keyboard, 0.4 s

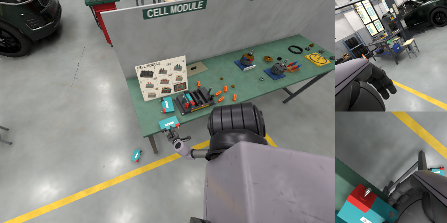R 28 896 388, -37 4 93, 1 100 -4, 21, tips 15 31 123, 22 68 125, 5 68 125, -12 43 55, -28 40 51. L -120 730 -325, -27 94 19, 95 29 -9, 42, tips 15 -18 124, 23 -75 125, 5 -75 125, -13 -76 122, -34 -76 109. Base. Camera 1715, 0 86 52, 100 0 0

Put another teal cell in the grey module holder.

R> a2 r13 w4 k9 l3 x15
